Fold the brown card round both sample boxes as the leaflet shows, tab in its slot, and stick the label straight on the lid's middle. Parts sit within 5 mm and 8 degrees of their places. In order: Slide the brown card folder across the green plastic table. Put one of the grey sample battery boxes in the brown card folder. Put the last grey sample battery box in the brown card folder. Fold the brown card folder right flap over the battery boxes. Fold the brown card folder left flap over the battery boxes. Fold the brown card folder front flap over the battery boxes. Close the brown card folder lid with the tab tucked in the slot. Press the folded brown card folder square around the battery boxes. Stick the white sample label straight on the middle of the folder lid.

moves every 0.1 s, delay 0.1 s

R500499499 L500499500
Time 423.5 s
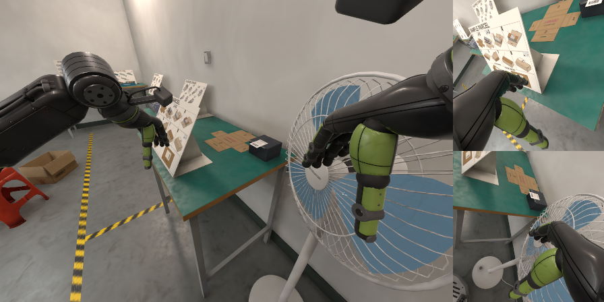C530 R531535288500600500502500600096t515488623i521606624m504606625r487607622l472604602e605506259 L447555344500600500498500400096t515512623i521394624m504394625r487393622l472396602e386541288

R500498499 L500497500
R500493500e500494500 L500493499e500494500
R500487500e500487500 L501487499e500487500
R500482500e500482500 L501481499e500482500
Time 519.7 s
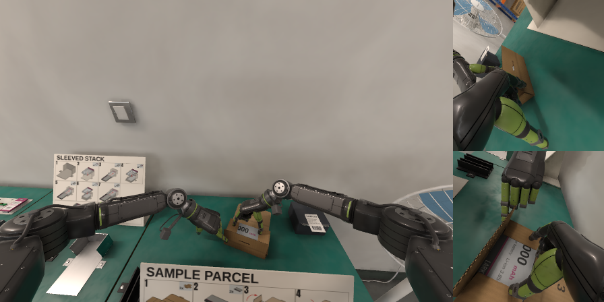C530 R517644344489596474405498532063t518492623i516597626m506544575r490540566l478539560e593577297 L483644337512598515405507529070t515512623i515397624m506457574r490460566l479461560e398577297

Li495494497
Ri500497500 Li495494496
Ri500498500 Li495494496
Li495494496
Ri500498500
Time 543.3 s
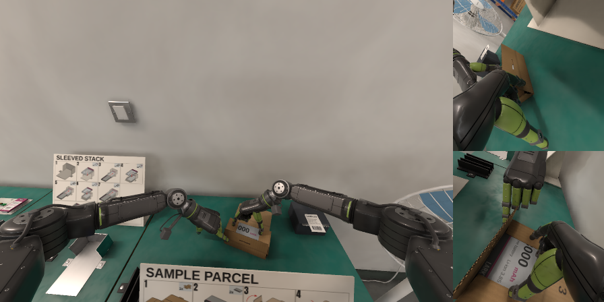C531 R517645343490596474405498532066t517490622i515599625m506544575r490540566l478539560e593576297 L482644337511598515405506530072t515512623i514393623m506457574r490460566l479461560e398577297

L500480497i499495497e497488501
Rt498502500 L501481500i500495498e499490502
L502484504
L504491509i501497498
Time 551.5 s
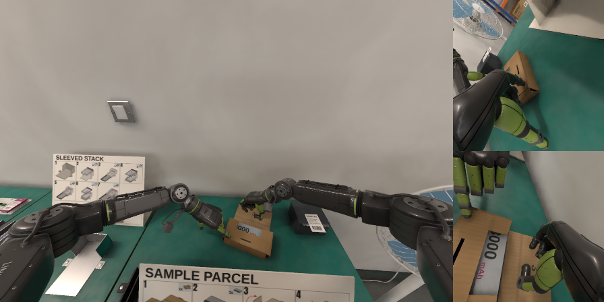C531 R523644358494599491425501566017t516523606i517568608m506544575r490540566l478539560e594567298 L484644341514598515406508533072t515512623i514393623m506457574r490460566l479461560e401578299

R497495517500528498500t501507498i501494497m500500498r500500499l501500499e488493507
R498501516499530497500t500500501i500502501m500500501r500500501l500500501 Li504510504e504499503
R499503516498530497500
R499507516497530496500i499504502m500500501r500500501 Li505508503
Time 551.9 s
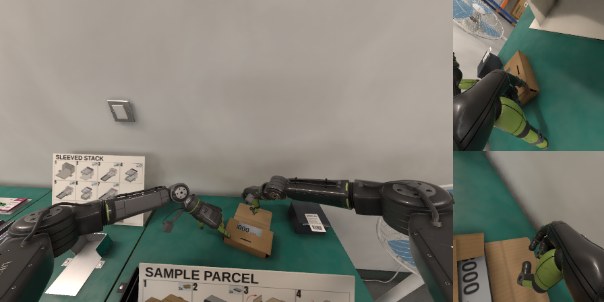C531 R522642366495600495458503591010t517528605i518564606m506544573r490540566l479539559e588561302 L484643341514598515406509533071t515512623i514395624m506457574r490460566l479461560e401578299

R499510515496530496500
R499510514496530496500
R500510514496529496500
R500512511496523496500
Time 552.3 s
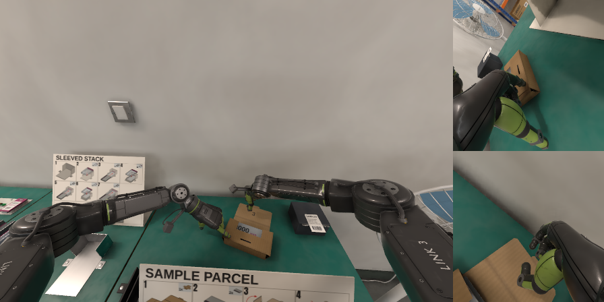C531 R522646372497600492495508600014t517526607i517568608m506544574r490540567l478539560e577565306 L484644341514598515406509533071t515512623i516394624m506457574r490460566l479461560e402578299

R500514505498511498500
R500515501 Li503509503
R501514500502500500500e493506501
R501511500e494505501 Li503510503
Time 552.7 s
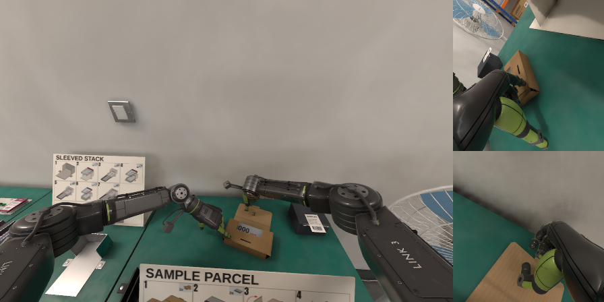C531 R522652376499599488521512597014t517526607i517568608m506544574r490540567l478539560e569570308 L484644341514598515406509533072t515512623i516394623m506457574r490460566l479461560e402578299

R500508500
R500506499
hold
R500502498500500500500
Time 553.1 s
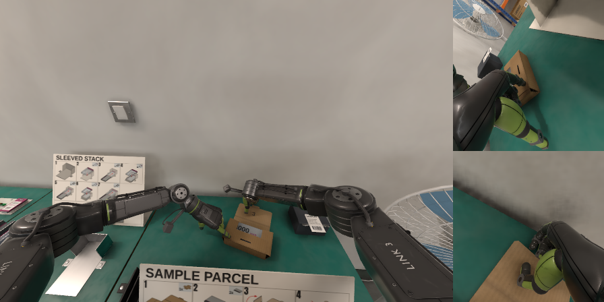C531 R522656377499600490521510597014t517526607i517568607m506543574r490540567l478539560e567572308 L484644341514598515406509533072t515512623i516393623m506457574r490460566l479461560e402578299

hold
Li503511504
hold
hold
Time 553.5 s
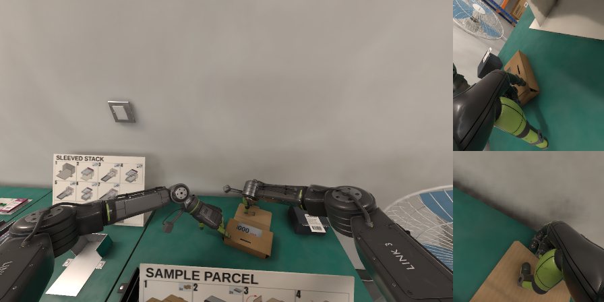C531 R522656377499600491522509597014t517526607i517568607m506543574r490540567l478539560e567572308 L484644341514598515406509533072t515512623i516393623m506457574r490460566l479461560e402578299

R500501496501500499500 Li502511504
R500501494i500501501
R500501492501500500500
R500501492500500500500
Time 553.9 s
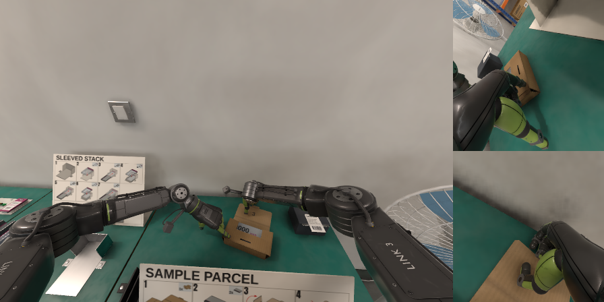C531 R522656376500600492522508597015t517526607i517568608m506543574r490540567l478539560e568572308 L484644341515598515406509534071t515512623i515395624m506457574r490460566l479461560e402578299

R500498494497500500500
R499495495493500501500
R499489496491500502500i500497500 Li503508503
R498482497491500502500i500495499
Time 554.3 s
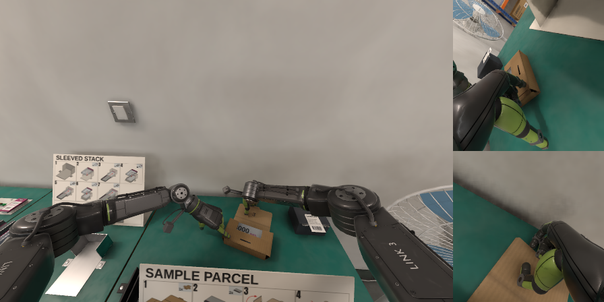C531 R522655374499599489522511597016t517526607i517572609m506543574r490540567l478539560e568571308 L484644341515598515406509534070t515512623i515396624m506457574r490460566l479461560e402578299

R497478495492500502500
R496477493493499502500i501494498
R495477490493499502500i501493498 Li502508503
R495478488494499502500i501492497e501487502
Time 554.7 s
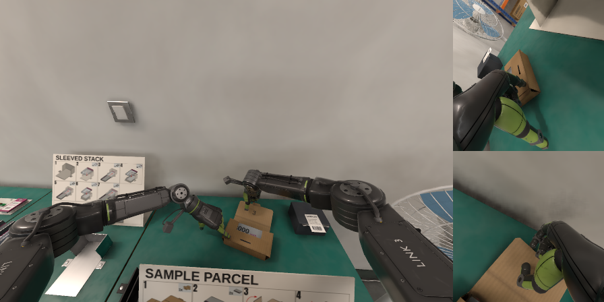C531 R522648373497598479522522595017t517526607i516572609m506543574r490540567l478539560e569567308 L484644341515598515406509534071t515512623i516395624m506457574r490460566l479461560e401578298

R494480486495499501500i501492497
R494481485
R493483483498500501500
R493485484 Li502507502
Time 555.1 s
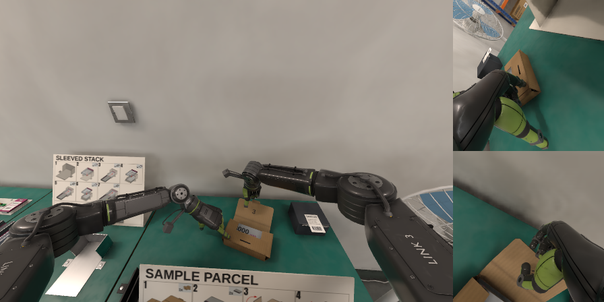C531 R520639368495596472522528593014t517526607i517567607m506543574r490540567l478539560e571562308 L484644340514598515406509534071t515512623i516395624m506457574r490460566l479461560e402578299

R499490498500500500500
R508497513501500499500
R522513522i500499500
R533525521i499503501 Li502505502
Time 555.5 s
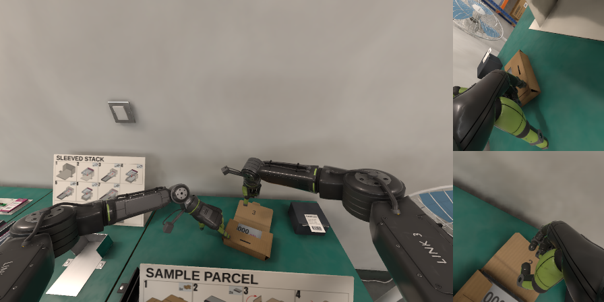C531 R520635368495596472522528593013t517526607i518564606m506543574r490540567l478539560e572560308 L484644341514598515406509534070t515512623i515396624m506457574r490460566l479461560e402578299

R526520513i499504501 Li502505501
R511507504
hold
Li501505501
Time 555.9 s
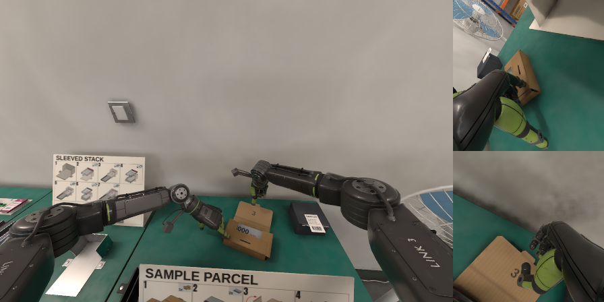C531 R529642374495596472522529593014t517526607i517568607m506543574r490540567l478539560e573565307 L484644341514598515406509534070t515512623i516396624m506457574r490460566l479461560e401578299

R501501499 Li501504501
R510512499499500500500 Li502503501
R517523499497501501500e502511498 Li502502501
R514524498 Li502501500
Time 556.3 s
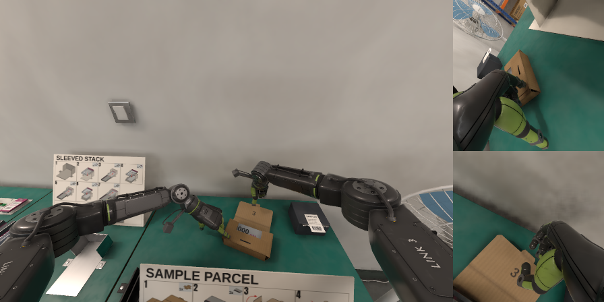C531 R531644374495596471522529593014t517526607i517568607m506543574r490540567l478539560e574566307 L484644341514598515406509534070t515512623i515396624m506457574r490460566l479461560e402578299

R505519497 Li502501500
R498510493
R496504489 Li502501500
R498503492506500498500
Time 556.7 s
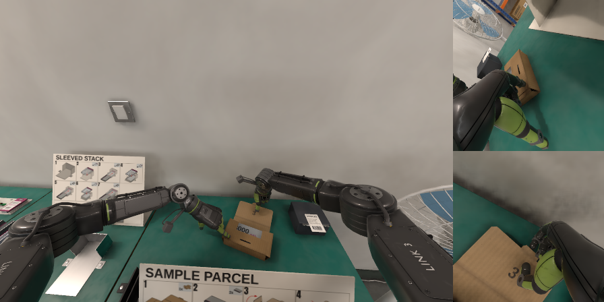C531 R533652372494595469522531592014t517526607i517568607m506543574r490540567l478539560e574570306 L484644341514598515406509534071t515512623i515394623m506457574r490460566l479461560e402578299

R500506497513500496500
R500508498516500496500 Li502500500
R500508498517500497500
R500507498516500499500e508504496 Li503499500
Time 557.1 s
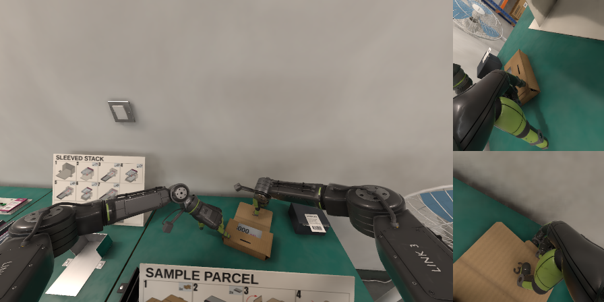C531 R533654371497598481523519595015t517526606i517568608m506543574r490540567l478539560e578569305 L484644341514598515406509534071t515512623i515394623m506457574r490460566l479461560e402578299

R501506498514500501500e508505496
R501505498515501502500i501497499e510509494 Li503499500
R500504498516501503500i501496498e510513493
R500504498511501502500
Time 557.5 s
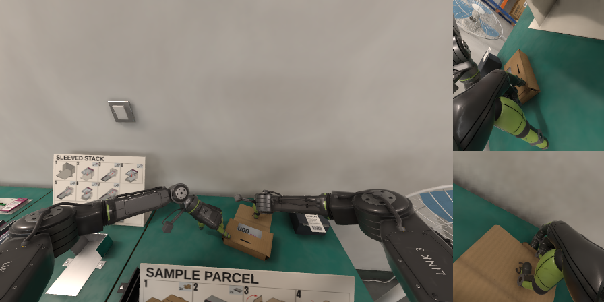C531 R533656372498600504523496597015t517527605i517570609m506543574r490540567l478539560e582571304 L484644341514598515406508534072t515512623i515392623m506457574r490460566l479461560e402578299

Rt502499503i501496498 Li503501500
R501505499501500500500
Rt502498503i500497499 Li503501500
R500506499
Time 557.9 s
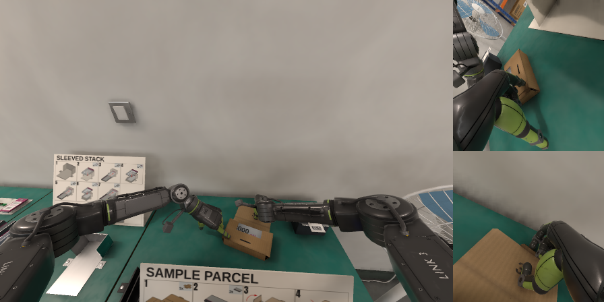C530 R533656372496598517525485596014t516526605i517568607m506543574r490540567l478539560e584573303 L484644341514598515406508534072t515512623i515392623m506457574r490460566l479461560e402578299

Rt503499503
Rt503499503
hold
Rt502504501i500499500
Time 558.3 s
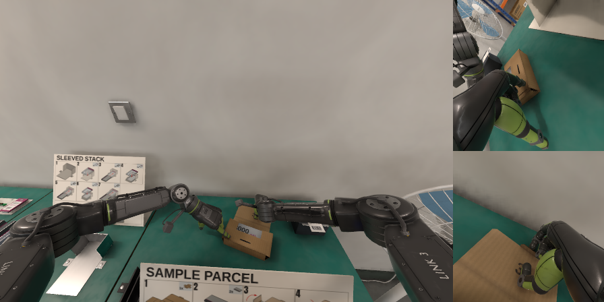C530 R533655372495598517524484596014t516526606i517568607m506543574r490540567l478539560e584573303 L484644341514598515406508534072t515512623i515393623m506457574r490460566l479461560e402578300

Ri500500501
R500507498499500500500t501504500
Rt501503500
Ri500499500 Li502499499
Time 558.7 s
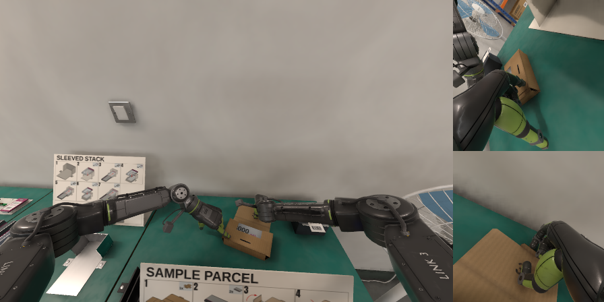C530 R533656372495598517525485596013t517529606i517570608m506543574r490540567l478539560e584573303 L484644341514598515406508534072t515512623i515393623m506457574r490460566l479461560e402578299

R500507498498500500500i500499500
Rt501501500i501495498r500500499l501500499
R501507499495499500500m500500498r500500498l501500498
R501507500493499501500
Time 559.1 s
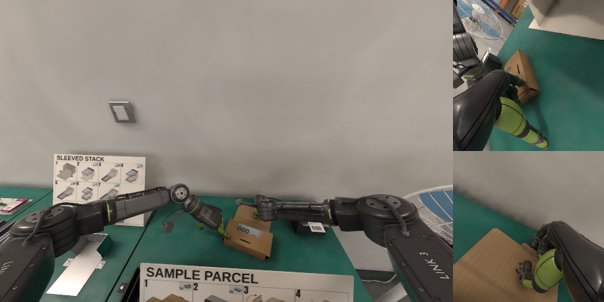C530 R533656372495599515525486596013t517529605i517571608m506543574r490540566l479539560e584573303 L484644341514598515406508534072t515512623i515393623m506457574r490460566l479461560e402578299

R500506499t500501500m500500498r500500498l500500498
hold
hold
Li502499499
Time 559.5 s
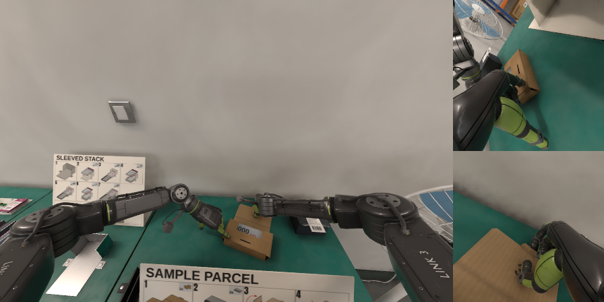C531 R533656372493599510524492597011t518530605i517570606m506544572r490540564l479539557e584572303 L484644341514598515406508534072t515512623i515393623m506457574r490460566l479461560e402578299

hold
R499503496m500500499r500501499
R498500495501500498500
R497498494502500497500m500500499l500500499
R496499492t500495501i500498501m500500503r500500502l500500502
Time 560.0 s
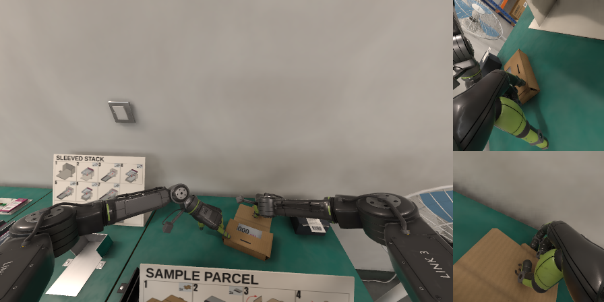C531 R533656372495599511524491597011t518530605i517570607m506544571r490541563l479539557e584572303 L484644341514598515406508534072t515512623i515392623m506457574r490460566l479461560e402578299

R496501492499499499500l500500502
R497502493497499499500
Ri500497501r500500502
R499502498499500500500
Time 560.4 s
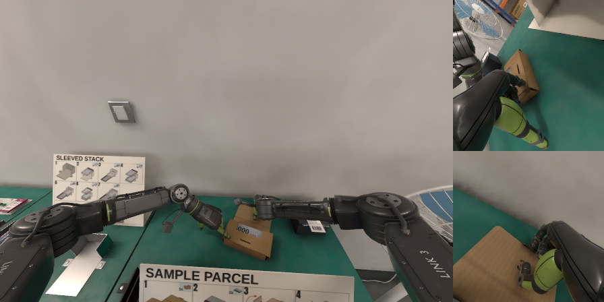C531 R532655370496599511524490597015t518526606i517570608m506543574r490541565l478539559e584572303 L484644341514598515406508534072t515512623i515392623m506457574r490460566l479461560e402578299

Li503499499
Ri500498500
R500499499500500500500 L500499499500500500500
hold
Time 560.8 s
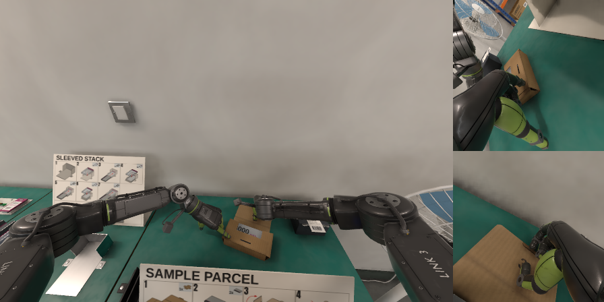C531 R532656370496599511524491597015t518526606i517568608m506543574r490541566l478539559e583572303 L484644341514598515406508534072t515512623i515392623m506457574r490460566l479461560e402578299

Li501498499
Ri500499499
L500502498
Li499498499
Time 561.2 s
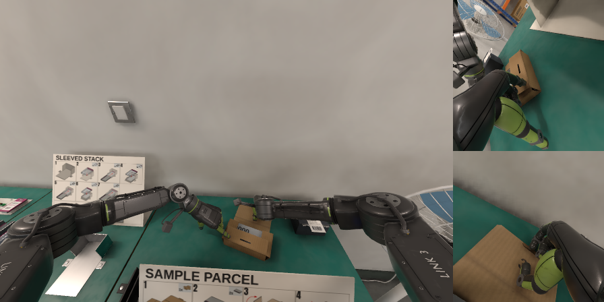C531 R531656369496599511524491597015t518526606i517568608m506543574r490541566l478539559e583572303 L484643341515598515406510534072t515512623i517393623m506457574r490460566l479461560e401578298

hold
Li499498498
hold
R501501499499500500500 L500505498501500503500
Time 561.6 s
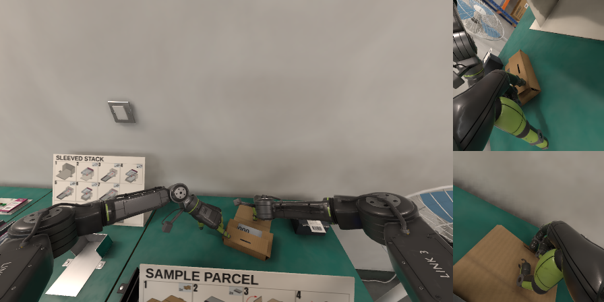C531 R532655369496599510524491597014t518526606i517567608m506543574r490541566l478539559e584572303 L484643341515598515406509534072t515512623i516392623m506457574r490460566l479461560e401578298

R501502498498500500500 L500509498501500505500
R500502497496500500500 L500509498501500505500i499498499
R500503496494500499500i500500501 Li500499499
R499502497495500499500t499500501 L500508498
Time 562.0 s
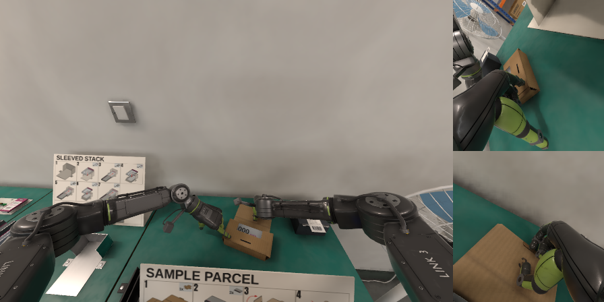C531 R532656369497600507524494597014t518526606i517567607m506543574r490541566l478539559e583572303 L484644341513598515406507534073t515512623i514391622m506457574r490460566l479461560e402578299

Rt499499501 Li501500500
Ri500501501 Li502501500
R501502499
Rt500497500i500503500 Li502501500
R501494498498500500500t497486504i497517505 Li502501500
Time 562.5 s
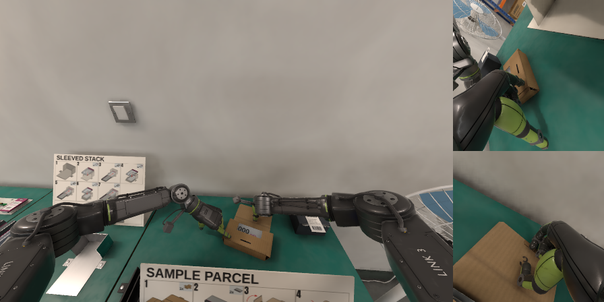C530 R532656369498600503524497597014t517526606i517567607m506543574r490541566l478539559e582571304 L484644341513598515406507534073t515512623i514391622m506457574r490460566l479461560e402578299

R500484498496500500500t497480509i498521509 L500508497i502501500
R497480505492500499500t498484509i498520509 L499508496i503502500
R491483513488500498500t499494505i499506505
R485490516484500498500t500501502i500497501 L499508496
